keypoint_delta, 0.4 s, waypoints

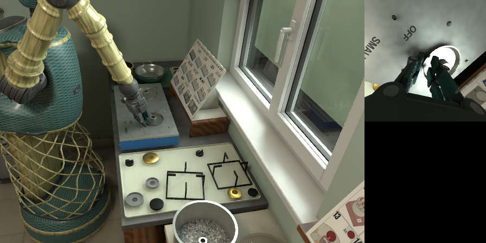R -138 898 1288, 27 94 22, 68 -35 64, 21. Base. Camera 1006, 3 57 82, 100 -5 0

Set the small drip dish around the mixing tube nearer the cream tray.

R500476496497502495503500502 B500500500
